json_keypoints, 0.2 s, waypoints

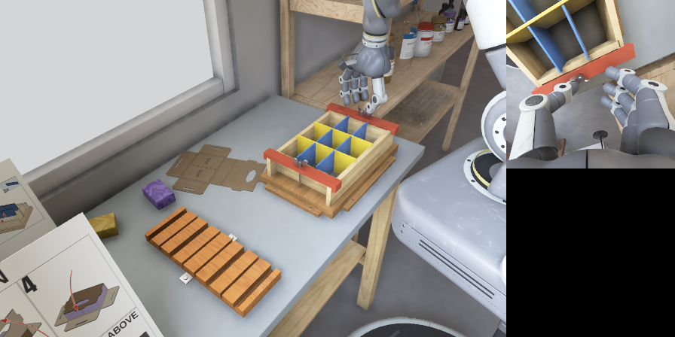R 543 -190 122, 7 -2 -100, 97 -22 7, 44, tips 0 -33 175, 30 33 178, 0 34 178, -30 33 178. Camera -114 569 675, 67 -39 -62, -55 -84 -6
{"arm": {"points": [535.1, -188.3, 241.5, 512.5, -183.2, 119.6, 574.2, -197.3, 124.1], "thumb": [0.0, -33.3, 175.2], "index": [30.3, 33.5, 177.9], "middle": [0.0, 33.5, 177.8], "ring": [-30.3, 33.0, 177.8]}}

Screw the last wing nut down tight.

{"arm": {"points": [537.4, -168.3, 241.4, 513.6, -162.1, 119.4, 577.6, -179.0, 124.1], "thumb": [0.0, -36.3, 176.2], "index": [30.3, 33.6, 177.9], "middle": [0.0, 34.4, 177.6], "ring": [-30.3, 32.5, 177.7]}}
